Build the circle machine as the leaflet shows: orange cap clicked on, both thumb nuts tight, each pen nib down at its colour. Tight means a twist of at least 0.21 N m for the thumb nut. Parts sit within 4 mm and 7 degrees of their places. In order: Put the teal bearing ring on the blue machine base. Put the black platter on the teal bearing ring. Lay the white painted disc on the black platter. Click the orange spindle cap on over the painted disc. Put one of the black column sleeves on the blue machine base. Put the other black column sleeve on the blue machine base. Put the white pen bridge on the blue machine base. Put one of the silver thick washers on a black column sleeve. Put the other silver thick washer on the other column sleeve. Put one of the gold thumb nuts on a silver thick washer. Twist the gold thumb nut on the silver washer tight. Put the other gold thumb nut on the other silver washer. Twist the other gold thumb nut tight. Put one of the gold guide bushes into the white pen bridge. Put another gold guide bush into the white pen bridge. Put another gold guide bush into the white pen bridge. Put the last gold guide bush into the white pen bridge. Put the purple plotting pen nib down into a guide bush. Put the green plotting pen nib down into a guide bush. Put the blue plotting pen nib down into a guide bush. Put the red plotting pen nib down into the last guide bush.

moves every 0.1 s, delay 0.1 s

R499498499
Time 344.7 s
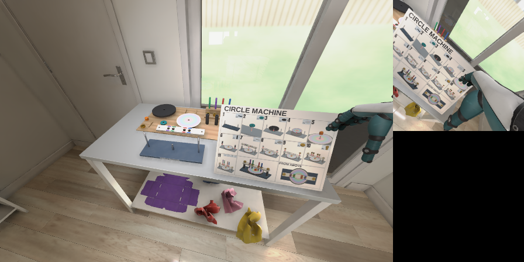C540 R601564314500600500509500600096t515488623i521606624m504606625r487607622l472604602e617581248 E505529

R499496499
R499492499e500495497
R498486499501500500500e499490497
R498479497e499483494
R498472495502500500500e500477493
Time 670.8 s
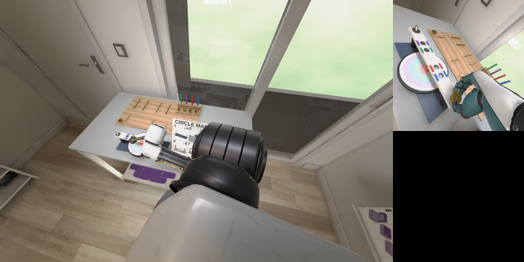C554 R447659350499600499480500598020t510529624i525563626m506564625r490540562l479540556e521633289 E433553

R499498500500512499500l500500498
R500499500500509499500t511532487m500483492r500500497l500500498
R500499500500508500500
R500499499500508500500t512533487r500501497l500501498
R500498499500509500500
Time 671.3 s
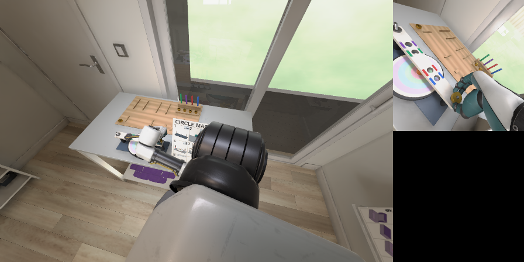C554 R447659351500600500494500600020t510528624i525562625m507565625r490541558l479540553e516633287 E433553

R500499499500515500500
R500499499500520500500t513533486m498483492r500501499l500501499
R500499499500524500500
R500499499500524499500t516533486r499501499l500501499
R501498499500525499500t518533486m499482491r499501499
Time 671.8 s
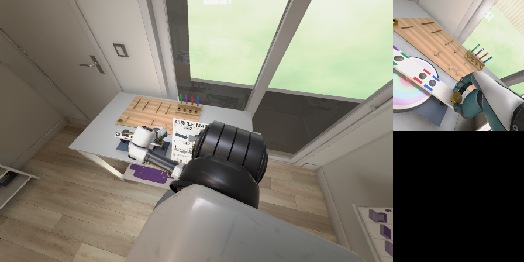C554 R447659351499600500523500597019t507529623i525561625m507566626r490542557l478542552e507633285 E433553

R501498499500525500500
R498498499500525501500t520533486i496482493m499484493r500501499
R497498500500523500500
R496498500500518500500
R494498501500513500500t520532486i496479492m499491496
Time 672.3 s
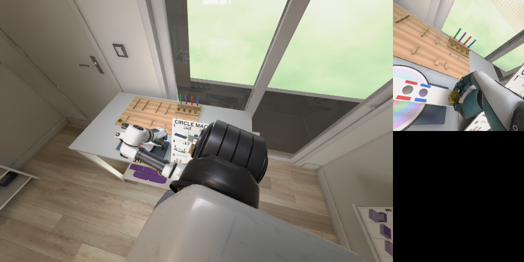C554 R448660350500600500557500582015t509531623i525564626m506558623r490543556l478542551e498632287 E433553

R494498502500509501500
R494498502500508501500
R494498502500508501500t521531486i495478491m500493497
R493498503501508501500
Ri494476490m500496498
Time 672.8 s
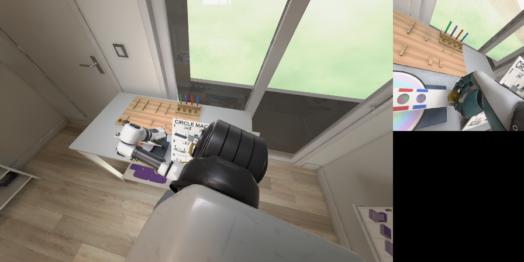C554 R448660350501600500569500573012t509533623i525564626m506555622r490543556l478542551e494631289 E433553

Rt509528489i496482494m500494497
hold
R493497504500500501500
hold
R492497504
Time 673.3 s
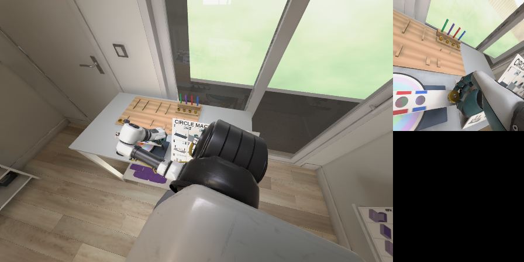C554 R448660350501600499570500571006t505538621i524564626m506554622r490543556l478542551e494631289 E433553

hold
hold
R498499500500500500500
hold
Rt512525490i496478493m500492497
hold
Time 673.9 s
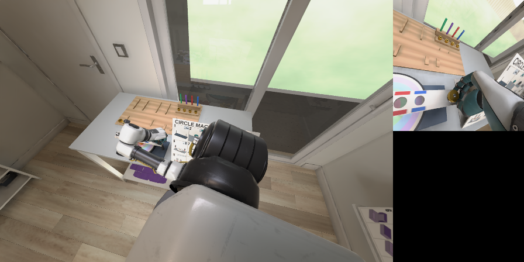C554 R449660349502600499571499571004t506539621i525564626m506552621r490543556l478542551e494631288 E433553

R499499499500500500500
R498499499t512522491i496478492m499492497
Rm498488495
Rt509515493i497481493
Rm499485493
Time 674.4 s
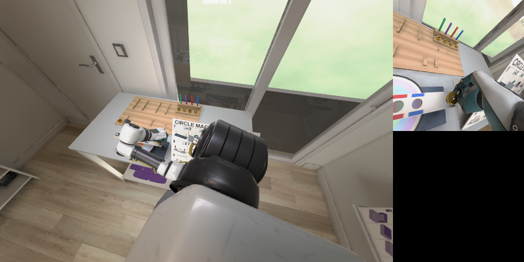C554 R450660349503600500572498570000t509550618i526559626m504557625r490543556l478542551e494631288 E433553

Ri496482493
Rt507506498i495487495m501491495r500499502l501499501
Rt505486504i497502499m502505499r500499504l501498505
Rt503472506i498514499m502514500r500498508l500499505
Rt502468506i499515499m501515500l500499504
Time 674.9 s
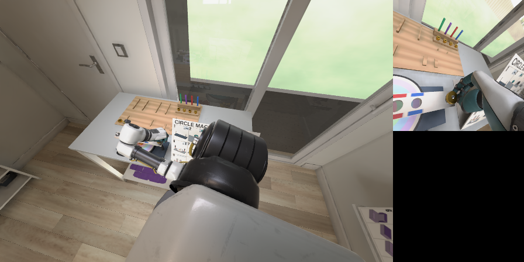C554 R450660349503600500572498570001t511549618i524566625m505565625r490541562l478540556e494631288 E433553

Rt503462507i499515500m502514501r500500504
Rt504458506i500506500r500500502l500500502
Rt506454505r500500502l500500502
Rt510458502m500501500
Rt503497500
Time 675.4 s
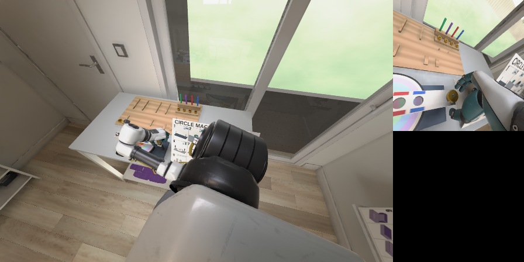C554 R449660349502600499571499570058t516503624i524576625m507575625r490541565l478540558e494631288 E433553

Rt500513501l501500501
Rt498518501
Rl501499501
hold
hold
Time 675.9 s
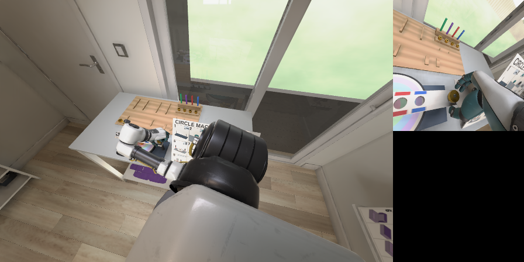C554 R449660349502600499571499571043t515518624i524576625m506575625r490541566l479539560e495631288 E433553

hold
hold
hold
R500499499500498501500
R497498501500486503500
R494496504500473502500
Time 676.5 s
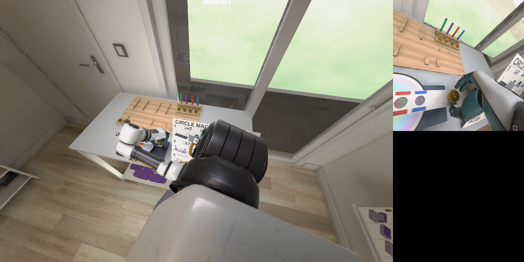C554 R449660349501600499569500572042t515518624i524576625m506575625r490541566l479539560e496631287 E433553

R494496504501463501500
R497497501501457500500
R500499499500453501500
R500498499500451501500
R500498499500451501500
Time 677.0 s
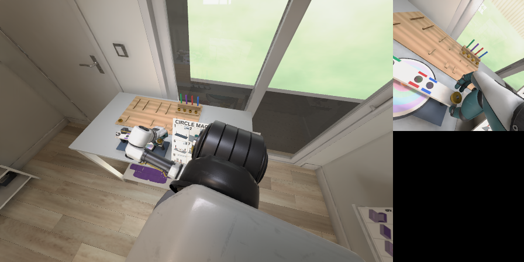C554 R447660351500600499503501600042t515518624i524576625m506575625r490541566l479539560e513633287 E433553

R500498499500453500500
R500499498500458500500
R499499498500463501500
R499499498500475501500
hold
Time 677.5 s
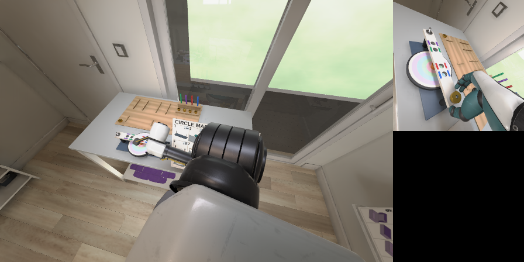C554 R447659350500600500441500581042t515518624i524576625m506575625r490541566l479539560e533628298 E433553

hold
hold
hold
hold
R499498500t500504500i500495500m500495500
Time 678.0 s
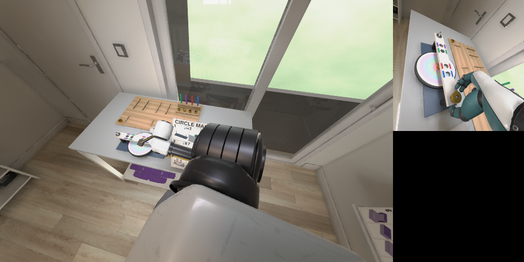C554 R447659350500600500440500580042t515518624i524575625m506575625r490541566l479539560e534627299 E433553

hold
Rt500504500i500495500m500495500
Rt500504500i500495500m500495500
Rt500504500i500495500m500495500
Rt500504500i500495500m500495500
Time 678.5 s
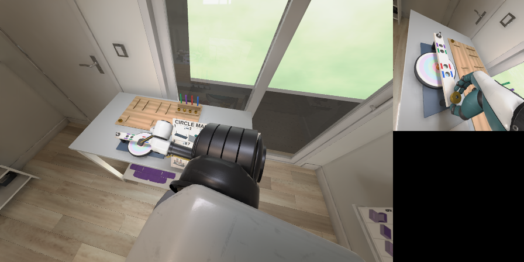C554 R447659351500600500440500580028t515524624i524568625m506567625r490541566l479539560e534627300 E433553

Rt500505500i500495500m500495500
R499499499500501500500t500505500i500495500m500495500
R499499499500509500500t500506499i499497499m500497499
R499499498500517500500t501518494i498492497m499492496r500500498l500500498
R499499498500522500500t503530489i497487495m499487493r500500497
R499499499500523500500t505532488i498485495m499485493l501500497
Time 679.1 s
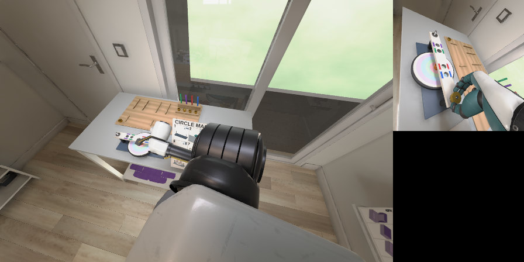C554 R447659350500600499452500588022t513527624i524564625m506565625r490540565l479539559e528630294 E433553

R500498500500524500500t508531488i498483494m499482492r500500497
R500498500500524500500t510531488r500500497l501501497
R499498499500524500500t511531488m500484493
R499498499500524499500r500500497l500500498
R499499499500524499500l500500498
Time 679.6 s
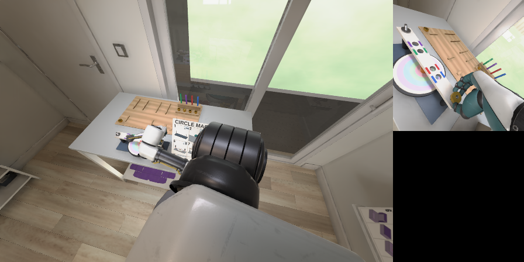C554 R447659350499600499489501599019t511528624i526562625m505564625r490540561l479540555e516633287 E433553

R500499499500524499500
R500499499500524500500t513531487m500483492r500501498l500501498
R500498499500524500500
R501498499500524500500t517531487m499482492r500501498
R501498499500525499500t519531487i495487495m498480491r499501499l500501499
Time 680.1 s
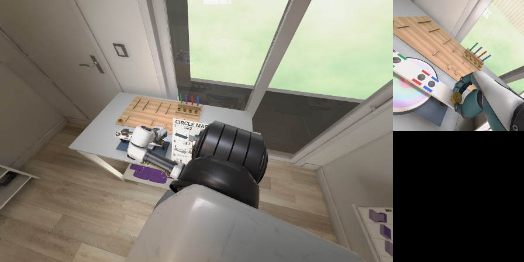C554 R447659351499600500527501596019t506529623i526561624m508566625r490541558l479540552e505633285 E433553

R500498498500525499500t521531487i495486495r499501499
R497498499500523500500i495483494m498485493l500501499
R496498499500515500500
R494498501500507501500t519530487i497480492m499490495r500501499
Rt520529488i497479492m500492497
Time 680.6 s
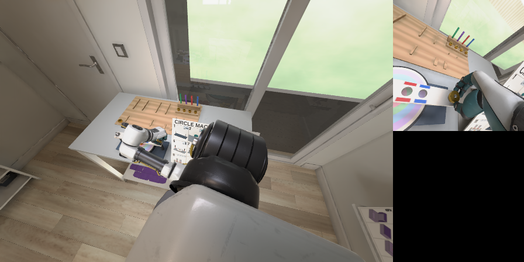C554 R448659350500600500557500582015t509532623i524565626m505558623r490542556l478542551e497632287 E433553

hold
hold
R498499500500500500500
Rt520529487i495478491
hold
Rt519529487i495476490m500499499
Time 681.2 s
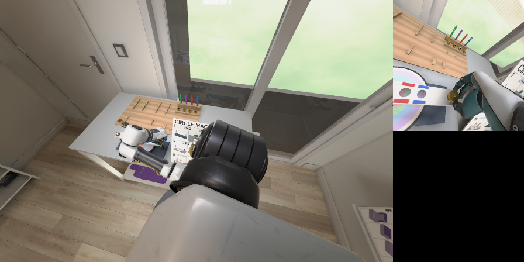C554 R449660350501600500558500582011t513533623i523565626m505552621r490543556l478542551e498632287 E433553

Ri498477491m500503501
Rt516526489i499479492m500498499
hold
Rt512523491i497480492
Rt507511497i498491497m500501500
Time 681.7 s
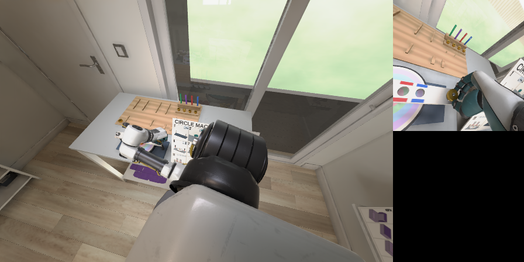C554 R449660350501600499558500581009t515533623i524565626m505550620r490543556l478542551e498632287 E433553

Rt500499500i500501500m500504501
R494499503t501498500i501503500m500506502
Rt502496500i501504500m500507502
Rt504488501i501512500m500515503r500498502l500499501
Rt504485501i500513500m501525504r500498506l501498506
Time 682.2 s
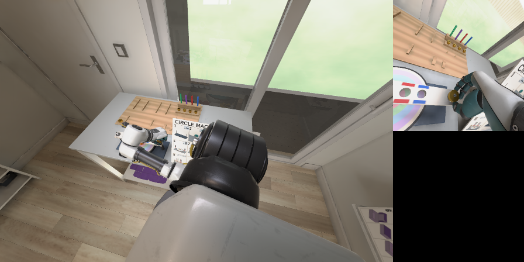C554 R449660350501600500558500581020t513528623i523569626m505555621r490543556l478542551e498632287 E433553

Ri500507500m501526503r500500505l500499504
Rt500495500i500500499m501513501r500500503l500499503
Rt499500500i500498500m501501501r500500502l500500502
Rr500500502
Rt500501500m500497500r500500502
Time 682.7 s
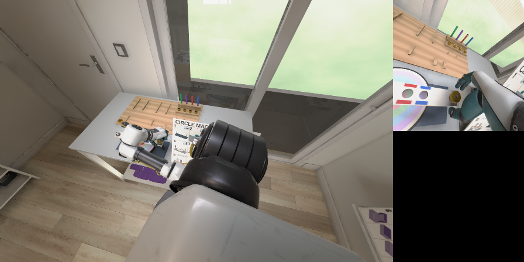C554 R448660350500600500558500582048t515515624i524578626m507579625r490541562l478540557e498632287 E433553

Rt500501500r500500502l500500502
Rr500500502
Rr500500502
Rl501500501
Rr500499501
Rr500499501
R500498499l500499501
R501498498500500501500
hold
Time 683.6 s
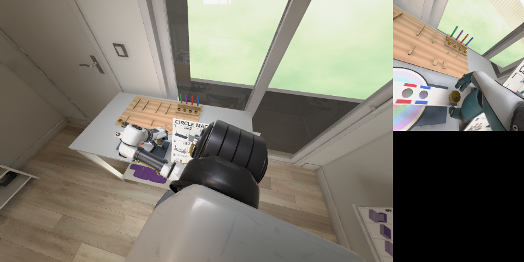C554 R448660350500600500558500582046t515516624i524578626m506577625r490540566l479539560e498632287 E433553

hold
hold
R497497500501484500500
R494497501501468500500
R496498501500456500500
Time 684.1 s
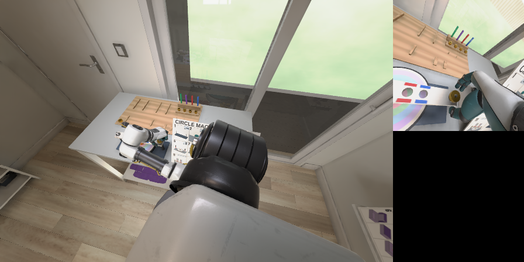C554 R447659350500600500541500591046t515516624i524578626m506577625r490540566l478539560e503633285 E433553

R499498500500451500500
R500498499500447500500
R500498499500446501500
R499498499500450501500
R499498498500458501500
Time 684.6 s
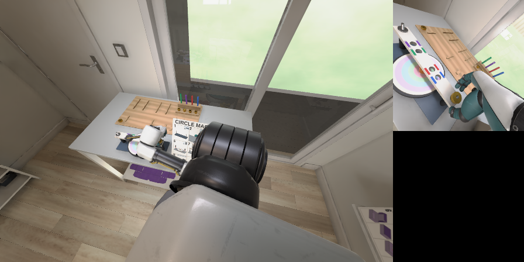C554 R447659351500600499467501595046t515516624i524578626m506577625r490540566l478539560e526631293 E433553

R499498498500473501500
hold
hold
R499499499500500500500
R499499499
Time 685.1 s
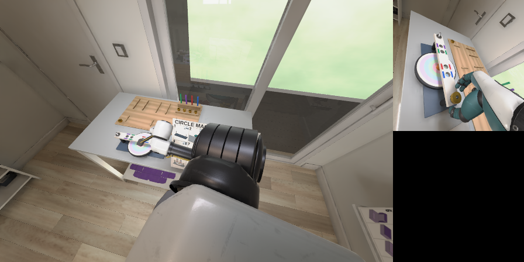C554 R447659350500600500440500580046t515516624i524578626m506577625r490540566l478539560e534627299 E433553

hold
hold
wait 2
R498499500
hold
hold
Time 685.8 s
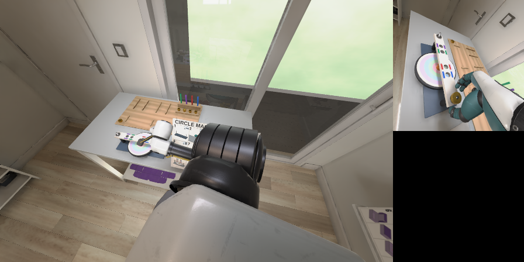C554 R446659350500600500440500580046t515516624i524578626m506577625r490540566l478539560e533628299 E433553

hold
R500500499t500505500i500494500m500495500
R500500500
Ri500494500
Rt500504500i500494500m500496500
Ri500494500m500496500
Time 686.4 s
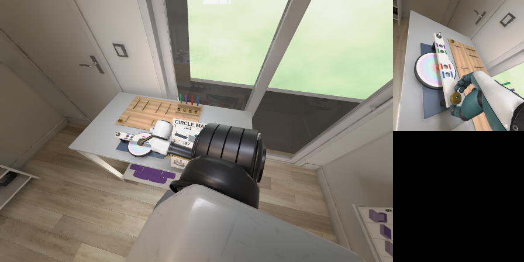C554 R447659351500600500440500580033t515522624i524569626m506571625r490540566l478539560e534627299 E433553

Rt500504500i500494499m500496500
Rt500504500i500494499m500496500
R499499499500501500500t500504500i500495500m500496500
R499499499500508500500t500499500i500501500m500496500
R500499499500517499500m500496500
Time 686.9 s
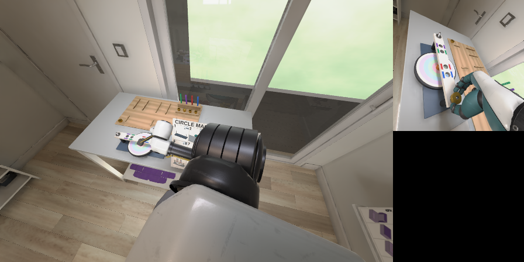C554 R447659351500600499442500582025t515524625i524564626m506566625r490540566l478539560e533628298 E433553

R499499499500522499500m500495500
R499499499501523500500t500508499i500496499m500498499l501500499
R499499498501518500500t502520495i499489497m500492496r500500497l501501498
R500499498500513500500t503531490i498485496m499487494l501500497
R500499499500509500500t503528490m499486494r500500497l501500497
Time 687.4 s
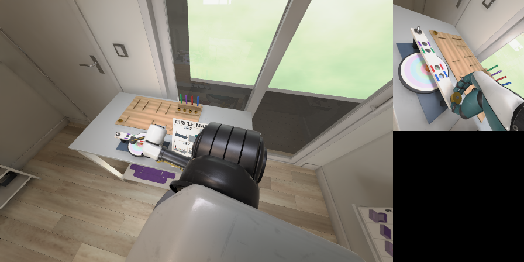C554 R447659351499600500472500596021t514527624i524563625m506565625r490540564l479539557e523632290 E433553

R500498499500508500500t504524492r500500497l501500497
R500498499500507499500t504522493i498488496m500487495r500500497
R499499500500508499500t505525491i498487495m500486494r500500497l500500498
R500499500500514500500t506529489i497485495m499484493r500500497l500500498
R500498499500520500500t507531488i497485495l500500498
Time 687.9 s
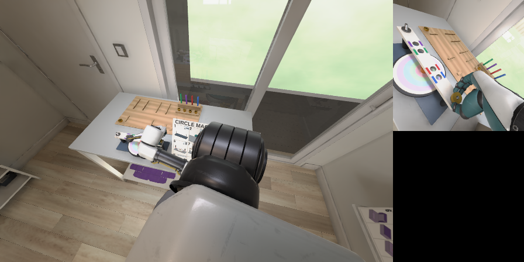C554 R447659351500600500485500599020t512527624i525561625m506564625r490540560l479539554e518633288 E433553

R500498499500523500500i497486495r500501497l500501498
R500499499500524499500
R500499499500524499500t512530489l500501499
R501498499500524499500
R501498499500524500500t516530488m500483492r500501499l500501499
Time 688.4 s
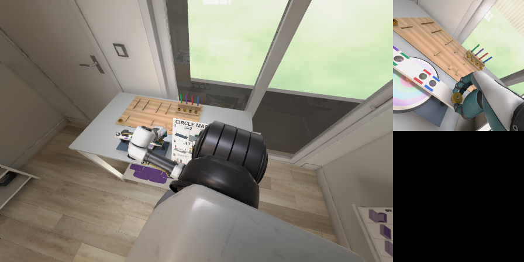C554 R447659351500600500527500596019t506528623i525560625m505565625r490541557l478541552e507633285 E433553

R501499499500525500500
R500498498500525500500t519531488i496485494m500484493r499502499l500501499
R498498499500523500500
R497498499500515500500t520530488i495482493m499486494
hold
